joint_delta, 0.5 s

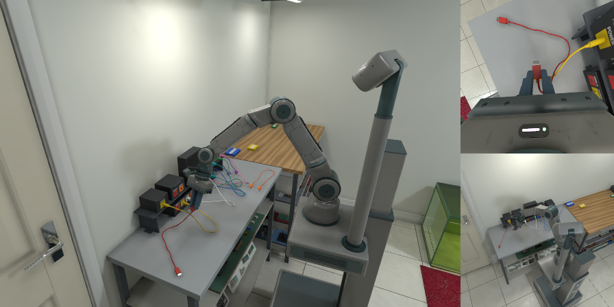R joints -8 28 13 102 20 37 -65, 567 247 147, 14 38 -91, 93 -35 -1, 16. Torso joints 472. Base. Camera 70 1116 848, 33 -85 -42, -93 -36 0

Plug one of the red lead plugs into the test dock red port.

R391482339546480389830484 B500500500
